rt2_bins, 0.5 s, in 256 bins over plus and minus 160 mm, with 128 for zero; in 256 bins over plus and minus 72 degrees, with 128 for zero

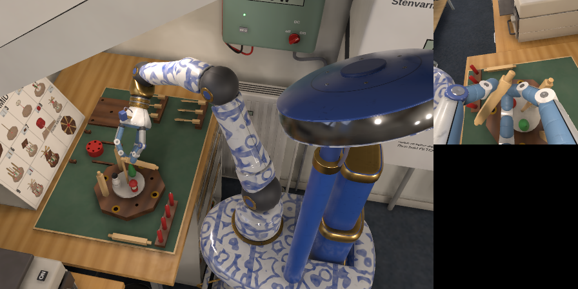R 458 -42 1013, 4 79 -62, 79 -40 -47, 10, tips 0 -20 147, 6 7 144, -7 6 144. Base. Camera 52 721 2062, 12 -63 -77, -98 -19 0

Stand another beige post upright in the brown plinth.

0 111 86 111 162 84 135 255 128 128 128 128 128 128 128 128 128 128 128 128
